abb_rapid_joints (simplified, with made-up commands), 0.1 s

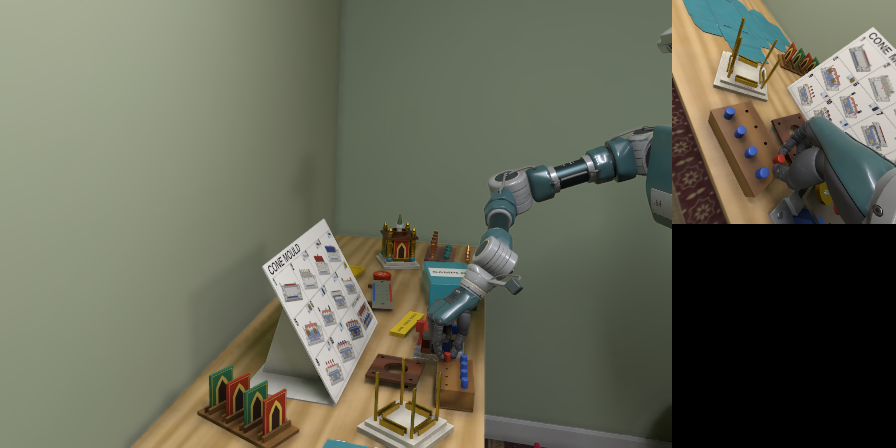R joints 70 11 -98 79 -143 57 -110, 590 123 59, 0 0 -100, 96 29 0, 4, tips 15 34 124, 16 62 125, 7 44 65, -10 42 58, -22 41 52. Torso joints 760. Base. Camera 878 1292 617, -4 -97 -24, -100 3 3
MoveAbsJ [70.2,10.7,-98.1,78.8,-143.3,57.2,-110.0], v10, fine, tool0;
g_MoveTo 3.6;
Set_thumb [15.3,34.4,124.5];
Set_index [15.9,61.6,125.4];
Set_middle [6.7,44.4,65.1];
Set_ring [-9.6,42.0,58.3];
Set_little [-21.9,40.7,52.2];
Set_torso [759.8];
Set_base [0.0,0.0,0.0];

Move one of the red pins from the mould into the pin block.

MoveAbsJ [70.2,10.7,-98.1,78.7,-143.2,57.2,-110.0], v10, fine, tool0;
g_MoveTo 6.4;
Set_thumb [15.4,32.8,124.4];
Set_index [15.8,63.0,125.2];
Set_middle [6.7,44.4,65.0];
Set_ring [-9.7,42.1,58.8];
Set_little [-21.6,40.7,52.1];
